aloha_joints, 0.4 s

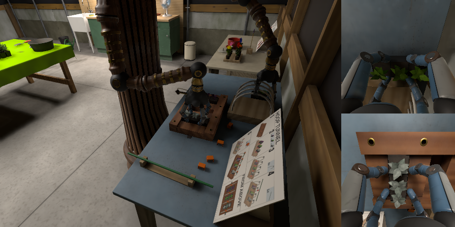R joints 58 14 -91 107 14 -106 -29, 504 -68 865, -1 -1 -100, 40 92 -1, 84, tips 0 -52 178, 52 1 178, 1 51 178, -51 -1 178. L joints 55 79 -128 79 84 -51 -82, 661 457 852, 0 0 -100, 38 92 1, 71, tips 0 45 178, 43 1 178, -2 -46 178, -46 -1 178. Torso joints 530. Base. Camera 1027 -750 1510, -59 55 -58, 70 71 -4
[0.954, 1.385, -2.232, 1.380, 1.473, -0.888, -1.438, 0.37, 0.000, 0.045, 0.178, 0.043, 0.001, 0.178, -0.002, -0.046, 0.178, -0.046, -0.001, 0.178, 1.009, 0.244, -1.595, 1.865, 0.252, -1.855, -0.504, 0.43, 0.000, -0.052, 0.178, 0.052, 0.001, 0.178, 0.001, 0.051, 0.178, -0.051, -0.001, 0.178, 0.530, 0.000, 0.000, 0.000]

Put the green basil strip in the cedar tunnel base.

[0.973, 1.426, -2.217, 1.438, 1.478, -0.913, -1.416, 0.29, 0.000, 0.031, 0.173, 0.026, -0.007, 0.172, 0.005, -0.027, 0.171, -0.026, 0.008, 0.171, 1.028, 0.252, -1.611, 1.919, 0.259, -1.880, -0.522, 0.50, 0.000, -0.059, 0.178, 0.058, 0.000, 0.178, 0.000, 0.059, 0.178, -0.058, 0.000, 0.178, 0.531, 0.000, 0.000, 0.000]
